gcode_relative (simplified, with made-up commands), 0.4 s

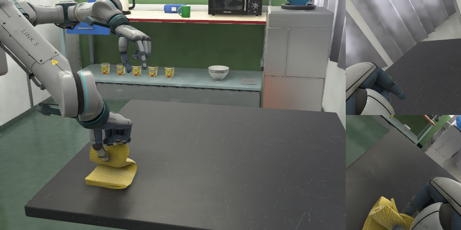R 601 -78 49, -1 10 -100, -6 99 10, 0, tips 17 40 119, 17 59 122, 7 33 70, -8 29 65, -17 31 57. L 500 246 172, 22 -22 -95, -94 20 -26, 26, tips 15 -17 122, 15 -79 123, 6 -37 87, -9 -32 79, -18 -32 71. Camera 1048 -745 436, -37 86 -35, 92 40 0

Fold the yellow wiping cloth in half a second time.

T1 G91 G1 X0.8 Y-1.2 Z-0.4 A1.9 B0.2 C0.0 S0.0
T2 G91 G1 X0.0 Y0.0 Z0.0 A0.0 B0.0 C0.0 S25.8
